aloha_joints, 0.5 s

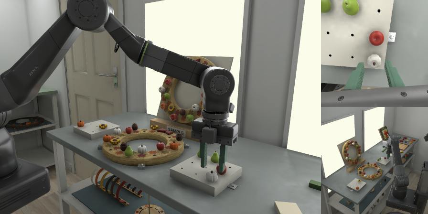R joints 61 57 54 0 69 -57, 325 -604 75, 0 0 -100, -7 -100 0, 40. Torso joints 443. Base. Camera -280 -783 384, 85 48 -23, 49 -87 0
[1.058, 1.003, 0.937, 0.000, 1.198, -0.990, 0.37, 0.443, 0.000, 0.000, 0.000]

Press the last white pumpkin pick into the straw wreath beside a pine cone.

[1.059, 1.039, 0.957, 0.000, 1.142, -0.991, 0.37, 0.443, 0.000, 0.000, 0.000]
